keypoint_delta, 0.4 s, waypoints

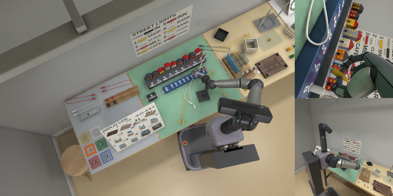R 244 1613 672, 1 56 83, -97 -21 15, 2, tips 18 28 90, 19 47 92, 5 38 52, -9 37 47. Base. Camera 1687, -9 96 27, 100 9 0

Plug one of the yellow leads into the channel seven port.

R501506505496500501505502499t501510495i498490494m500500500r500500500 B500500500
